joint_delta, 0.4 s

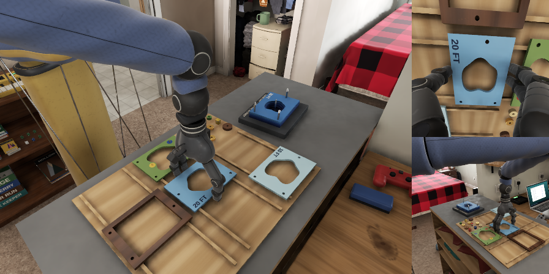R joints 96 46 -120 106 -64 -3 -13, 708 -303 889, -1 0 -100, -95 31 1, 116, tips 0 -71 176, 15 68 177, -15 68 178. Torso joints 810. Camera 953 -728 1438, -35 69 -63, 91 42 -4

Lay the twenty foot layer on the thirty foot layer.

R506503504504492505502482t500535500i500471500m500471500
